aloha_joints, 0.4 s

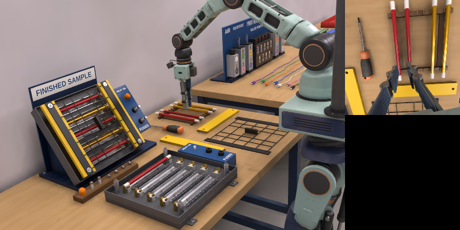R joints 5 55 -2 73 3 53 -20, 636 -66 88, -1 1 -100, 21 -98 -1, 24. Torso joints 453. Base. Camera -433 1346 714, 59 -72 -36, -79 -61 -8
[0.088, 0.958, -0.040, 1.275, 0.050, 0.917, -0.357, 0.17, 0.453, 0.000, 0.000, 0.000]

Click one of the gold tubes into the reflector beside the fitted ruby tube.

[0.216, 1.117, -0.070, 0.980, 0.080, 1.043, -0.342, 0.17, 0.453, 0.000, 0.000, 0.000]
